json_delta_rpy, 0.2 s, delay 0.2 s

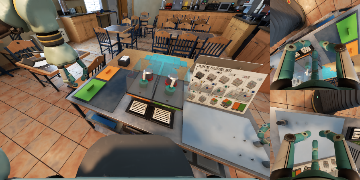R 220 -588 171, -16 38 -91, 73 67 15, 27, tips 0 -21 146, 18 11 147, -18 11 147. L 408 252 365, 1 0 -100, 37 93 0, 30, tips 0 23 147, 20 -11 147, -20 -12 147. Base. Camera 105 -2 616, 70 0 -72, 0 -100 0

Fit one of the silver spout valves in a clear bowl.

{"right": {"position": {"x": -20.2, "y": -28.0, "z": -11.7}, "rotation": {"roll": 1.2, "pitch": 1.5, "yaw": -1.6}}}
